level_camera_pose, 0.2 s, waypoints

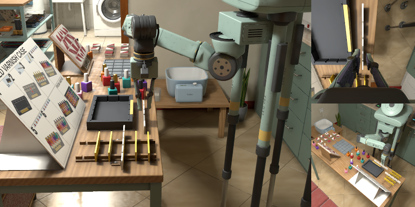R -33 488 1121, 0 100 0, 100 0 5, 16. Base. Camera 562, 0 40 92, 100 -1 0
R492622530500600500600500505016 B500500500

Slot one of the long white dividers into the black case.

R491631537500600501600500505016 B499500500
